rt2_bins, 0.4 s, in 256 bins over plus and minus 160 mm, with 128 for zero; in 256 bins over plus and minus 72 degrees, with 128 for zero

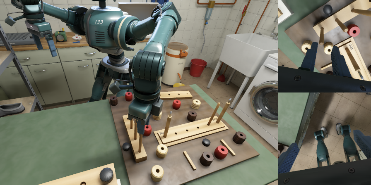R 416 21 268, 0 0 -100, 0 -100 0, 110. L 448 586 184, -1 0 -100, -99 -17 1, 28. Base. Camera 706 734 544, -66 -44 -61, -58 81 4

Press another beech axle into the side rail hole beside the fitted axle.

0 128 128 128 128 128 128 0 132 126 126 128 128 127 190 128 128 128
